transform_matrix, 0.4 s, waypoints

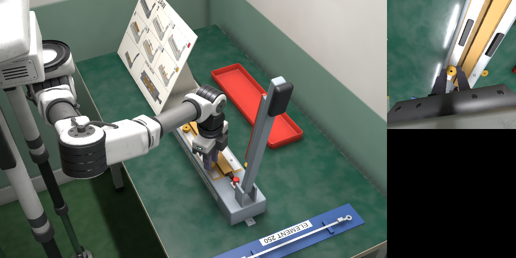R 613 -177 89, 0 0 -100, 74 67 1, 23. Base. Camera 359 -1028 1055, 17 71 -69, 96 -27 -3
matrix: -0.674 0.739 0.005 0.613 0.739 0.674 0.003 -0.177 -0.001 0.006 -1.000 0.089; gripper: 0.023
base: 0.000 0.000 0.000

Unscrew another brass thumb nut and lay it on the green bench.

matrix: -0.994 -0.107 0.002 0.611 -0.107 0.994 0.006 -0.176 -0.003 0.005 -1.000 0.089; gripper: 0.017
